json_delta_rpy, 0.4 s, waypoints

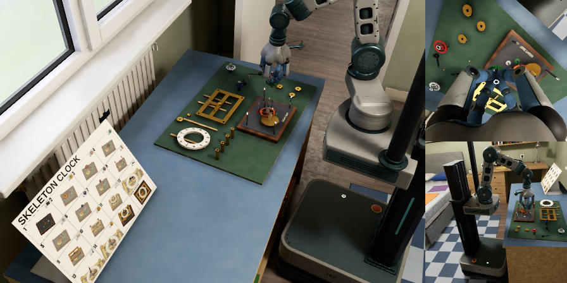R 460 -56 152, 1 -1 -100, 11 99 0, 7, tips 0 -13 156, 13 0 157, 0 13 157, -13 0 157. Base. Camera -13 1253 1139, 35 -62 -70, -87 -49 0

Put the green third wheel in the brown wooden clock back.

{"arm": {"position": {"x": -47.1, "y": 55.2, "z": 4.4}, "rotation": {"roll": 0.4, "pitch": 0.5, "yaw": 4.5}, "grip": 0.00, "thumb": {"thumb_x": 0.0, "thumb_y": 9.5, "thumb_z": -4.8}, "index": {"index_x": -17.6, "index_y": 0.0, "index_z": -9.6}, "middle": {"middle_x": 0.0, "middle_y": -16.7, "middle_z": -9.2}, "ring": {"ring_x": 17.9, "ring_y": 0.0, "ring_z": -10.5}}, "base": {"forward": 0.1, "left": 0.0, "turn_left": 0.0}}
